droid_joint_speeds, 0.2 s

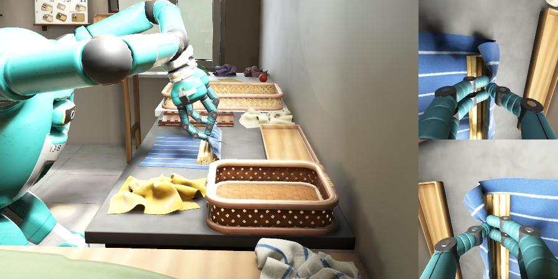R joints 123 60 -76 113 78 -86 -98, 550 -95 72, 38 -1 -92, -92 1 -38, 0, tips 0 -4 143, 12 6 145, -12 8 146. L joints 143 56 -102 110 -92 69 85, 549 63 73, 38 -1 -92, 92 -1 38, 0, tips 0 6 143, 12 -7 145, -12 -6 145. Torso joints 328. Base. Camera 609 -1269 391, -4 96 -27, 100 4 0

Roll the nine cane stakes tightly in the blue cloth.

[0.01, 0.06, -0.08, 0.32, -0.23, 0.04, 0.29, 1.00, 0.000, 0.000, 0.000, 0.000, 0.000, 0.000, 0.000, 0.000, 0.000, 0.06, 0.01, -0.09, 0.30, -0.31, -0.04, 0.37, 1.00, 0.000, 0.000, 0.000, 0.000, 0.000, 0.000, 0.000, 0.000, 0.000, -0.002, 0.000, 0.000, 0.00]
